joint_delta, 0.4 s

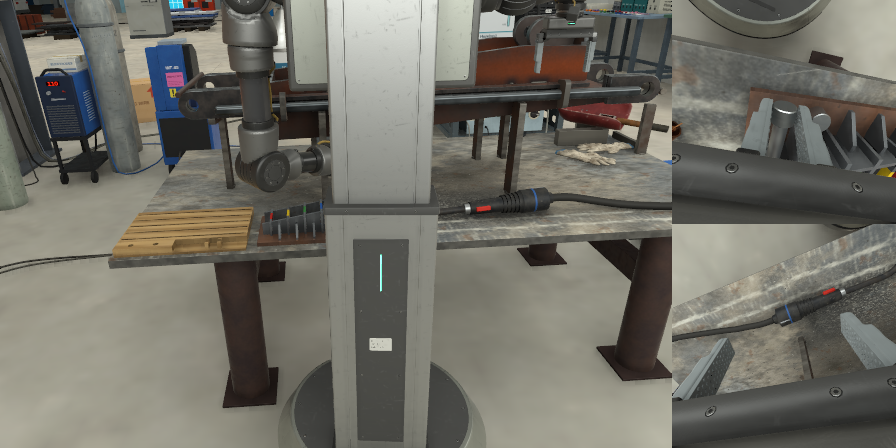R joints 141 72 -136 130 -84 13 143, 356 -462 463, 0 0 -100, 0 100 0, 110. L joints -1 5 -42 94 -21 -98 71, 288 86 55, -3 18 -98, -13 98 18, 24. Torso joints 788. Base. Camera -1046 3 678, 90 8 -42, 8 -100 -4

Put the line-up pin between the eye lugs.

L515492517484499501484476 B500500500
